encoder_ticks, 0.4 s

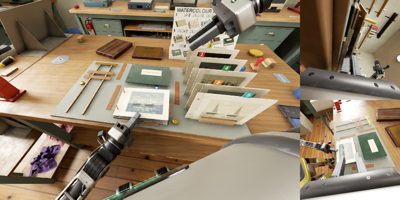R joints 99 89 -75 120 -56 71 -29, 376 -259 288, 33 63 -70, 89 -47 0, 30. L joints -6 27 -49 116 4 1 -78, 334 -53 41, 60 -80 4, 3 6 100, 6. Torso joints 426. Base. Head -20 52. Camera 111 -26 432, 58 -21 -79, -34 -94 0
3175,3063,1199,3414,1413,2853,1721,30,1979,2353,1492,3366,2092,2058,1160,6,426,0,0,2048,1820,2639

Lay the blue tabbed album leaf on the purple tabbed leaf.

3166,3029,1195,3406,1399,2857,1702,34,1967,2367,1497,3377,2092,2064,1161,18,426,0,0,2048,1820,2639
